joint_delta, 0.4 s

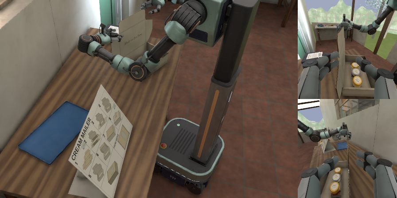R joints 10 26 96 107 -83 19, 491 -147 1077, 12 98 -14, 99 -13 -5, 40, tips 0 -29 145, 12 28 147, -12 28 147. L joints 23 20 79 99 -104 11, 503 150 1057, -13 -97 -21, -99 13 1, 39, tips 0 29 145, 12 -27 146, -12 -28 146. Torso joints 782. Base. Camera -346 1292 1944, 34 -63 -70, -85 -52 5

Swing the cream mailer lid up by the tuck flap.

R506445509442493511499t500500500i500500500m500500500 L533430475474512534500t500501500i500500500m500499500 B500500500
